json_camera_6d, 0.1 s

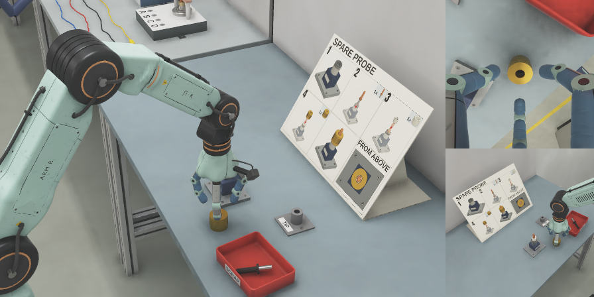R -10 123 1594, 1 82 57, -89 27 -37, 61, tips 0 -38 146, 33 19 146, -33 19 146. Camera 1066, -2 -83 -56
{"arm": {"position": [-0.010, 0.123, 1.594], "rotation": [0.457, 0.499, -0.736, -0.889, 0.270, -0.369], "gripper": 0.061, "thumb": [0.000, -0.038, 0.146], "index": [0.033, 0.019, 0.146], "middle": [-0.033, 0.019, 0.146]}}

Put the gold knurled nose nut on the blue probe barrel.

{"arm": {"position": [-0.010, 0.131, 1.599], "rotation": [0.457, 0.499, -0.737, -0.889, 0.270, -0.369], "gripper": 0.052, "thumb": [0.000, -0.033, 0.146], "index": [0.029, 0.017, 0.146], "middle": [-0.029, 0.017, 0.146]}}
